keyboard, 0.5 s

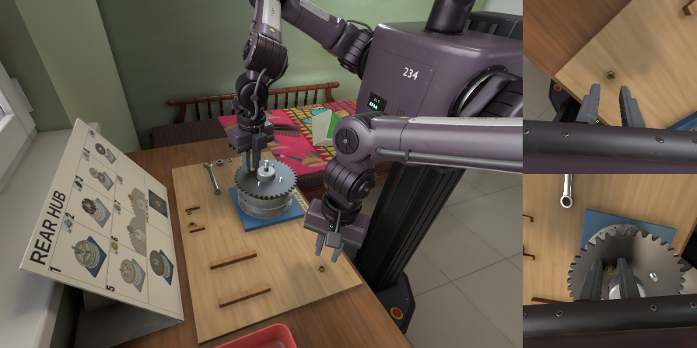R -17 421 574, 0 100 0, 80 0 60, 18. L 153 479 346, 0 100 0, -90 0 44, 24. Base. Camera 552, 1 61 79, 100 -2 0

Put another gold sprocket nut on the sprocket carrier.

R> a2 s5 q60 x12
